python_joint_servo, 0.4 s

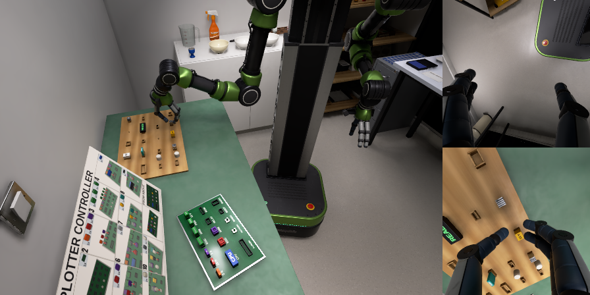R joints 66 3 118 -16 -92 -161, 219 -603 930, -6 12 -99, 1 99 12, 24, tips 0 -21 145, 12 20 147, -12 20 147. L joints 0 -52 138 0 -105 0, 163 220 833, 37 0 -93, -93 0 -37, 126, tips 0 75 145, 12 -74 147, -12 -74 147. Torso joints 644. Base. Camera 1067 -228 1594, -71 -13 -69, -14 99 -4
right.servo_j([1.146, 0.058, 2.062, -0.274, -1.603, -2.813])
right.gripper.move(0.024)
right.move_thumb(0.000, -0.021, 0.145)
right.move_index(0.012, 0.020, 0.147)
right.move_middle(-0.012, 0.020, 0.147)
left.servo_j([0.005, -0.907, 2.417, -0.001, -1.832, -0.007])
left.gripper.move(0.126)
left.move_thumb(0.000, 0.075, 0.145)
left.move_index(0.012, -0.074, 0.147)
left.move_middle(-0.012, -0.074, 0.147)
torso.move(0.644)
base.move(0.000, 0.000, 0.000)

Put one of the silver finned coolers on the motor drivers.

right.servo_j([1.254, 0.048, 2.002, -0.270, -1.508, -2.845])
right.move_thumb(0.000, -0.022, 0.145)
left.servo_j([0.003, -0.907, 2.417, -0.002, -1.832, -0.005])
